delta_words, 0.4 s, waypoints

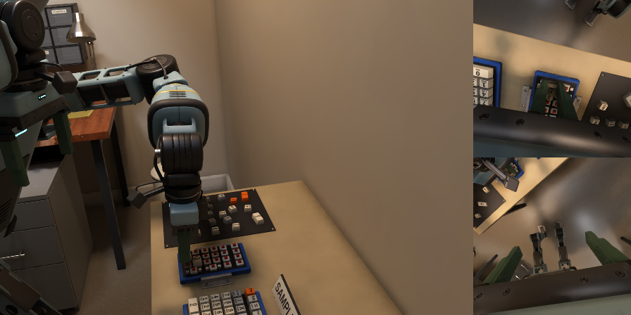R -323 264 634, 0 100 0, -21 0 -98, 110. L -134 498 698, -9 100 -2, -18 1 98, 17. Base. Camera 546, -3 40 92, 100 6 0

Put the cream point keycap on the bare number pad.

R right 0 L down 3 away 1 tipaway 0 close 4 B500500500
